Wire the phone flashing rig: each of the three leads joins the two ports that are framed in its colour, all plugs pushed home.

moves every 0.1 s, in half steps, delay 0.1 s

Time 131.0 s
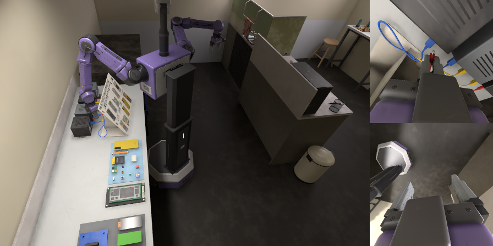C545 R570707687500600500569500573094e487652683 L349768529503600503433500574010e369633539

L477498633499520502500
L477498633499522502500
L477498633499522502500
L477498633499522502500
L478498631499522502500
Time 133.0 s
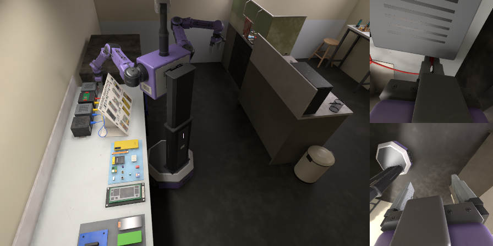C545 R570707687500600500569500573094e487652683 L329775625499600500480500598010e382667587

hold
L494500498501502498500
L488500497
L485500496
L483502495501500498500
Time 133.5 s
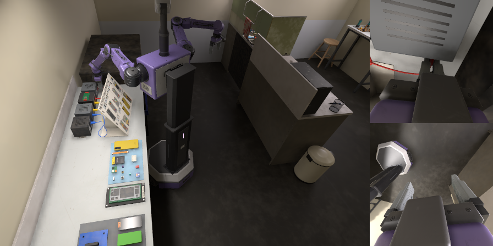C545 R570707687500600500569500573094e487652683 L327775625500600500481500598010e381668587

L478500496
L474500495
L467500493
L466500495
L478502496
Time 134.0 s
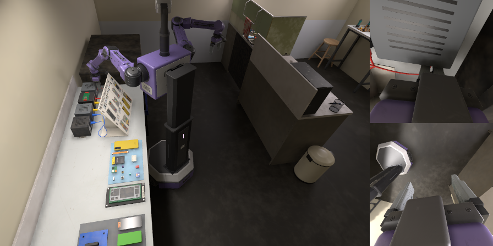C545 R571708687500600500569500573094e487652683 L324775624502600500481500598011e378671585

L488502499
L496502501
L501502502
L504500501
hold
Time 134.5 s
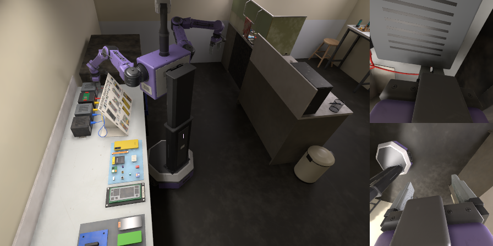C545 R570707687500600500569500573094e487652683 L324775624501600500481500598010e379670585

hold
hold
R502500499 L502500501500500500522
L500498500
L498490499
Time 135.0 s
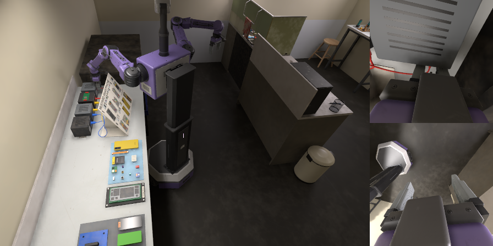C545 R570707687500600500569500573094e487652683 L325775624501600500481500598033e379669585

L500480500
R498500499 L506466500
L514450502
L514422502
L510398503
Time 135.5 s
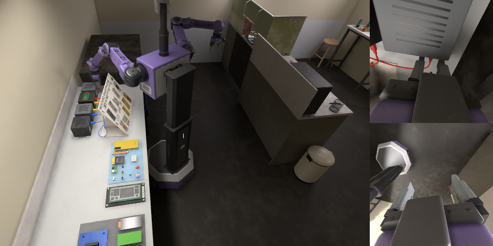C545 R570707687500600500569500573094e487652683 L326769624500600500481500598032e381665586

L504388501
L501394498
L499418498498500499500
L496444499
L498472499
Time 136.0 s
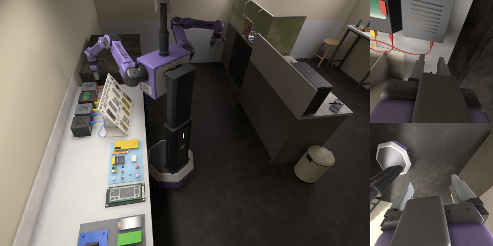C545 R571707687500600500569500573094e487652683 L327748624500600500481500598032e385650583

hold
hold
hold
hold
hold
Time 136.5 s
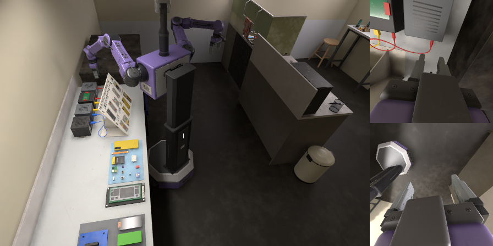C545 R570707687500600500569500573094e487652683 L326745624500600500481500598032e386648583

hold
L501500498
hold
hold
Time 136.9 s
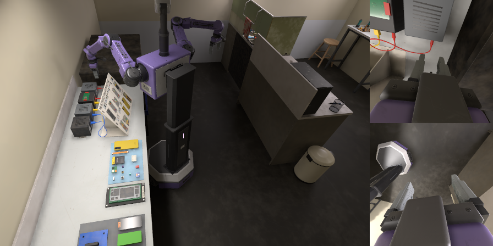C545 R570707687500600500569500573094e487652683 L326745624500600500481501598032e386648583

hold
hold
hold
hold
hold
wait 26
done
